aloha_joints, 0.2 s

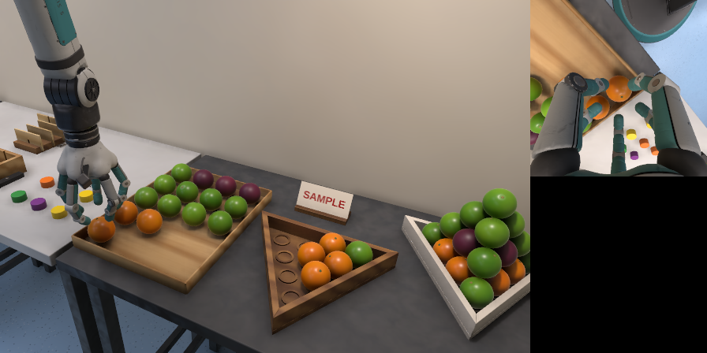R joints -40 46 122 -1 12 -64, 372 260 937, 0 -1 -100, -27 96 -1, 57, tips 0 -37 147, 34 -11 147, 21 29 147, -22 30 147, -35 -11 147. Torso joints 892. Base. Camera 194 -467 1404, 57 66 -49, 77 -64 4
[-0.694, 0.801, 2.127, -0.022, 0.215, -1.124, 0.36, 0.000, -0.037, 0.147, 0.034, -0.011, 0.147, 0.021, 0.029, 0.147, -0.022, 0.030, 0.147, -0.035, -0.011, 0.147, 0.892, 0.000, 0.000, 0.000]

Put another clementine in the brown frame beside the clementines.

[-0.698, 0.815, 2.124, 0.026, 0.199, -1.162, 0.36, 0.000, -0.036, 0.147, 0.034, -0.012, 0.147, 0.021, 0.030, 0.147, -0.022, 0.030, 0.147, -0.035, -0.011, 0.147, 0.892, 0.000, 0.000, 0.000]
